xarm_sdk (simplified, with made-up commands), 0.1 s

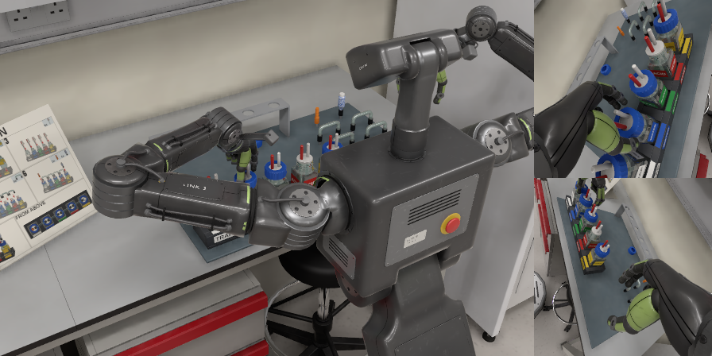R 310 -298 283, 0 0 -100, 70 72 1, 60, tips 14 9 124, 23 84 126, 7 85 125, -10 41 66, -21 39 60. L 398 144 156, -2 1 -100, -74 67 2, 60, tips 15 -9 125, 24 -84 125, 6 -84 125, -10 -40 66, -22 -39 59. Base. Camera -669 663 1038, 70 -38 -60, -49 -87 -2
right.set_servo_cartesian([310.1, -297.7, 283.2, 179.7, 0.1, 135.7])
right.set_gripper_position(532)
right.move_thumb(14.4, 9.3, 124.1)
right.move_index(23.5, 84.1, 125.6)
right.move_middle(6.7, 84.7, 125.0)
right.move_ring(-9.7, 40.7, 65.8)
right.move_little(-21.3, 38.8, 59.8)
left.set_servo_cartesian([398.0, 144.4, 155.8, 179.0, -0.5, -132.4])
left.set_gripper_position(534)
left.move_thumb(15.2, -9.1, 124.7)
left.move_index(24.1, -84.4, 125.4)
left.move_middle(5.9, -84.4, 125.3)
left.move_ring(-9.6, -39.8, 65.5)
left.move_little(-21.5, -39.2, 59.5)
base.move(0.0, 0.0, 0.0)

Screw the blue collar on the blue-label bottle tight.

right.set_servo_cartesian([309.8, -297.9, 283.3, 179.7, 0.1, 135.7])
right.set_gripper_position(531)
right.move_thumb(14.5, 9.3, 124.1)
right.move_index(23.4, 83.9, 125.6)
right.move_ring(-9.7, 40.8, 65.1)
right.move_little(-20.6, 38.9, 59.1)
left.set_servo_cartesian([398.0, 144.2, 156.9, 179.2, 0.2, -112.9])
left.set_gripper_position(536)
left.move_thumb(15.2, -9.4, 124.7)
left.move_index(24.2, -84.7, 125.4)
left.move_middle(5.9, -83.8, 125.4)
left.move_ring(-9.7, -39.9, 65.7)
left.move_little(-20.6, -39.0, 58.7)
